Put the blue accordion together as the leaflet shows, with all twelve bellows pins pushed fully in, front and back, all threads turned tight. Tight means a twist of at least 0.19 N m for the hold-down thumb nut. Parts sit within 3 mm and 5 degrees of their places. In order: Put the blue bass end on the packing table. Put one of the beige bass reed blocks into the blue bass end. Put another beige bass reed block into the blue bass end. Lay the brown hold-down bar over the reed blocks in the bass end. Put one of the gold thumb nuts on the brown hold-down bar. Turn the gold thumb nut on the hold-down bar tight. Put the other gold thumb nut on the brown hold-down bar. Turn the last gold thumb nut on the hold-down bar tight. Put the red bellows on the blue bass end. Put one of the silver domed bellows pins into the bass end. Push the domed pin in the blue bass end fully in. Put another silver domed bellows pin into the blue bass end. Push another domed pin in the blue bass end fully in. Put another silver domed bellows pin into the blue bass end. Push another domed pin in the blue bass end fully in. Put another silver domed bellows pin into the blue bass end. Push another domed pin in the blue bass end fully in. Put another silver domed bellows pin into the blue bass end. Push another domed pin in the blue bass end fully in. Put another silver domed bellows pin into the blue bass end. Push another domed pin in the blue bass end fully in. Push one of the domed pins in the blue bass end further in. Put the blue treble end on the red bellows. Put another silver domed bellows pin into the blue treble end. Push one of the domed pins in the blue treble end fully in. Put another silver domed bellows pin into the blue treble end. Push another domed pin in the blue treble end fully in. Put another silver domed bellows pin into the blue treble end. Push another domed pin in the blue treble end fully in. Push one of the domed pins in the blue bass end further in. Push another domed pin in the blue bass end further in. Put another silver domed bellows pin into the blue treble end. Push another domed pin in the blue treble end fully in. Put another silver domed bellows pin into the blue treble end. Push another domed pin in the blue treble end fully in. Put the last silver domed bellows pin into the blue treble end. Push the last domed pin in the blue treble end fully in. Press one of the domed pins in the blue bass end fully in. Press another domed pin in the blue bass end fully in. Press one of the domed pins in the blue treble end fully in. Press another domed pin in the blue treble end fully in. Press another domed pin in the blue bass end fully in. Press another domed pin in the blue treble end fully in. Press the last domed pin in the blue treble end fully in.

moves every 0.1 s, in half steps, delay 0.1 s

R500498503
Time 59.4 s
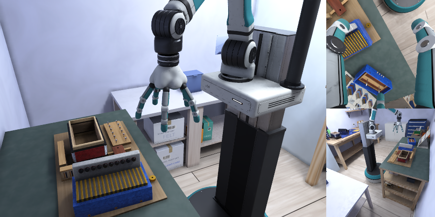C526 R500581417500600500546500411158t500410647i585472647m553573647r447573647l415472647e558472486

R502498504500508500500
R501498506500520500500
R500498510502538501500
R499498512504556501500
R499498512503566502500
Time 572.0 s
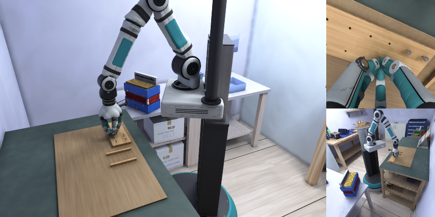C526 R435652505500600500484500401004t500491647i510497648m506509647r494508647l491497649e488506532

Rt500512493i483505488m490486489
Rt500511494i484505489l517505488
Rm490487490
hold
hold
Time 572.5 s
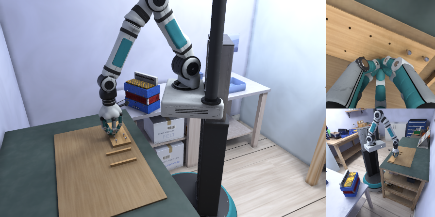C526 R435652505500600500484500401003t500491647i509497647m506508647r494508647l492497647e488506532

R502488501
R502474501
R502456501
R499442504
R493442517504500498500
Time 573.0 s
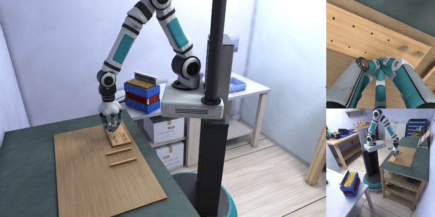C526 R434644505500600500484500401003t500491647i509497647m506508647r494508647l492497647e493503535

R483452537508498496500
R466480572517498493500
R453506604527498490500
R449524623532498486500
R451528632532498486500r510488491
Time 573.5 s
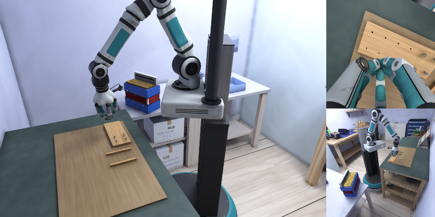C526 R427639523506599515486515402003t500491647i509497647m506508647r494508646l492497647e491504538

R456528638532500486500
R464526641533500484500
R471526641533500484500
R475526642532498483500
R481526644532498483500
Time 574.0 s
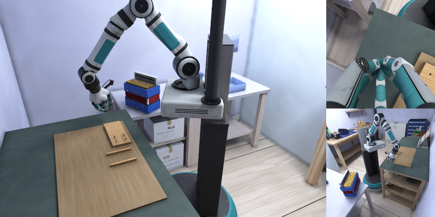C526 R416647564522587543492546411003t500491647i509497647m506508647r494508647l492497647e470516545

R487524646532500483500
R493526645530500482500
R500526645530500482500
R507528645528498481500
R513530644529498479500
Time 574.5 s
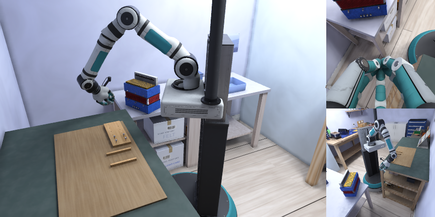C526 R416653603537568563502567426003t500491647i509497647m506508647r494508647l492497647e455530558

R518532643528500478500
R527534642528500478500
R535536640528498478500
R543540636526496477500
R549542631525496476500
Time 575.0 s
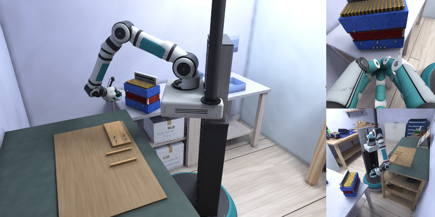C526 R424662640549542576518581444003t500491646i509497647m506508647r494508647l492497647e447550576

R554544624523498477500
R556542608517498483500
R552534589511496488500
R539522562506496495500
R526512536m489488491r511489491l517506489
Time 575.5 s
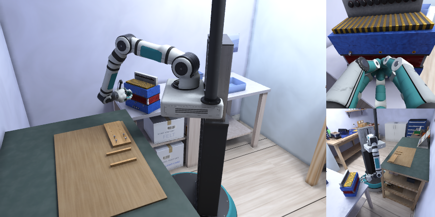C526 R437670667553525581531584455003t500491646i509497647m506508647r494508647l492497647e449566592

R511506515
hold
R501500498
hold
hold
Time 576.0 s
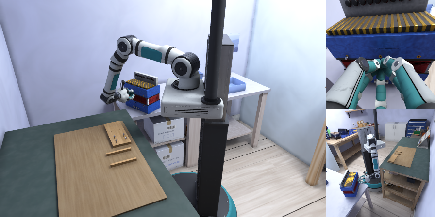C526 R438671668552525582531584455003t500492646i509497647m506509647r495508647l491498647e449567593

hold
R501498498m490487490r510487490l517505488
hold
R501498498
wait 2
R503498507500506500500t500509495i486504491m491488491r509489492l515504490
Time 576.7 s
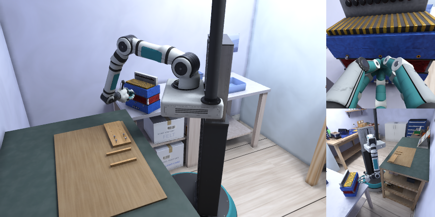C526 R438671668552525582531584455003t500492646i509497647m506509647r495508647l492498647e449567593

R504500512500512500500t500508496i487504492m492489492r508491493l514504491
R505500513500510500500t500507496i488503493m493490493r507492494l513504492
R506500512500506500500t500506497i489503494m493491494l512504493
R506498509i490503494m493492494r506493495
R504500505l511503493
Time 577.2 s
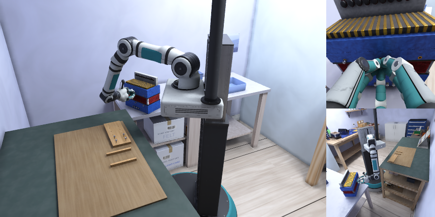C526 R439672671558525578528584453003t500491647i509497647m506509647r495508647l491497647e450569595

R505500503
R505500503t500506497m494493495r505494496
R505500503l511503494
R505500503i490503494
Rl510503494
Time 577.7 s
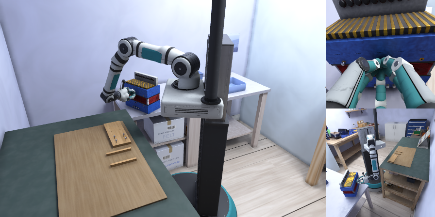C526 R440672672557525578528584453004t500491647i509497647m506509647r494508647l491497648e450570596

Ri491503494
hold
hold
R503498502
R507500505
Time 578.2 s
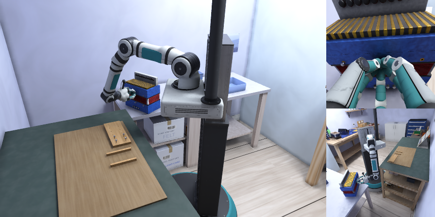C526 R440672673557525578528584453004t500491647i509497647m506509647r494508647l491497647e450570596

R507502507
R507504507
R507502505
hold
hold
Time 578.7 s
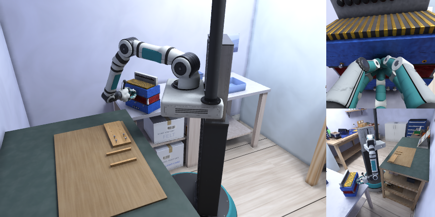C526 R441673674557525578528584453004t500491647i509497647m506509647r494509647l491497647e451571597

hold
R501500498500502500500t500503499i496502498m497496498r503497498l505502497
Rt500501500i499500500m500499500r500499500l501500500
R502502501500500500500t500499500i501500500m500501500r500501500l499500500
R502502501r500501500
R501502498t500499499i501500499m500501499r500501499l499500499
